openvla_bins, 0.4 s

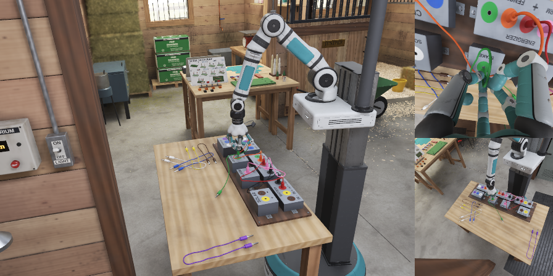R 165 55 1679, 5 90 42, -47 39 -79, 1, tips 0 -12 148, 26 -8 108, 5 5 146, -6 4 146, -26 -8 108. Base. Camera 891, -5 -91 -42

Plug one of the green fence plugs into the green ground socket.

128 136 132 128 128 128 1 128 134 125 128 128 128 127 129 128 131 128 126 128 128 128 128 128 128
